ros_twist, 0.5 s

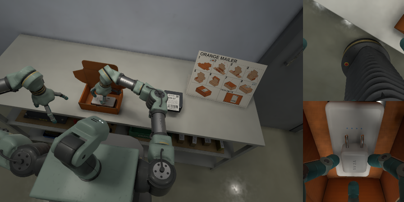R 496 158 855, 0 31 -95, -87 48 15, 48, tips 0 -33 147, 28 16 147, -27 16 146. L 329 345 948, 0 0 -100, 86 -51 0, 142, tips 0 82 147, 71 -41 147, -70 -40 147. Base. Camera -68 -142 1754, 55 -1 -84, 12 -99 9

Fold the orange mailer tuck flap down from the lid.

right_twist: {linear: {x: -0.014, y: 0.000, z: 0.107}, angular: {x: 0.00, y: 0.00, z: 0.00}}
right_gripper: {position: 0.058}
right_thumb: {thumb_x: 0.000, thumb_y: -0.008, thumb_z: 0.000}
right_index: {index_x: 0.009, index_y: 0.005, index_z: 0.000}
right_middle: {middle_x: -0.010, middle_y: 0.006, middle_z: 0.000}
left_twist: {linear: {x: 0.089, y: -0.009, z: 0.040}, angular: {x: -0.36, y: 0.00, z: 0.39}}
left_gripper: {position: 0.129}
left_thumb: {thumb_x: 0.000, thumb_y: -0.012, thumb_z: 0.000}
left_index: {index_x: -0.013, index_y: 0.008, index_z: 0.001}
left_middle: {middle_x: 0.012, middle_y: 0.006, middle_z: 0.000}
cmd_vel: {linear: {x: 0.000, y: 0.000}, angular: {z: 0.000}}
